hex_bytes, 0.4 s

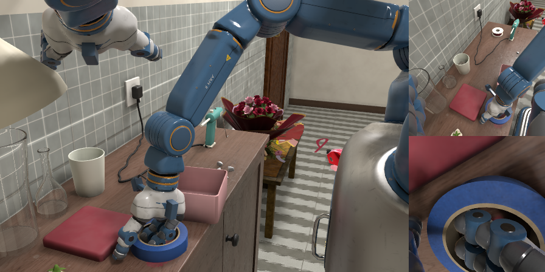R -97 452 628, -16 98 -13, 76 21 62, 36, tips 0 -69 116, 15 -11 105, -15 -11 105. L -144 76 542, -13 49 86, 99 2 14, 115, tips 0 72 116, 15 -71 117, -15 -71 117. Camera 1263, 0 35 94, 100 0 0

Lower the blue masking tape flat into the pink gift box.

7FF800805800800800E4A80092A8378007CC7BB8007CC7BB800800800800800800000800800800800800800800800800
